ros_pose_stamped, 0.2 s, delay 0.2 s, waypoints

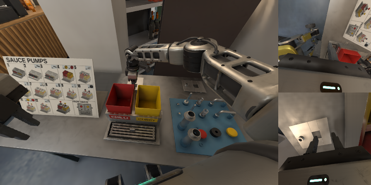R 568 -130 814, -1 0 -100, -93 38 0, 45. L 280 200 1032, 0 0 -100, 92 -38 0, 22. Base. Head -17 49. Camera 115 -23 1266, 63 -19 -75, -29 -96 0
right_pose: {position: {x: 0.5679, y: -0.1302, z: 0.8144}, orientation: {x: 0.558, y: -0.830, z: 0.000, w: 0.003}}
right_gripper: {position: 0.0446}
left_pose: {position: {x: 0.2805, y: 0.2001, z: 1.0318}, orientation: {x: 0.832, y: 0.555, z: -0.001, w: 0.000}}
left_gripper: {position: 0.0221}
base: {forward: 0.0000, left: 0.0000, turn_left: 0.000}
head: {pan: -0.299, tilt: 0.851}

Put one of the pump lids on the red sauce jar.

right_pose: {position: {x: 0.5666, y: -0.1277, z: 0.7784}, orientation: {x: 0.558, y: -0.830, z: 0.000, w: 0.003}}
left_pose: {position: {x: 0.2812, y: 0.1995, z: 1.0313}, orientation: {x: 0.835, y: 0.551, z: 0.001, w: -0.001}}
base: {forward: -0.0002, left: -0.0001, turn_left: 0.000}
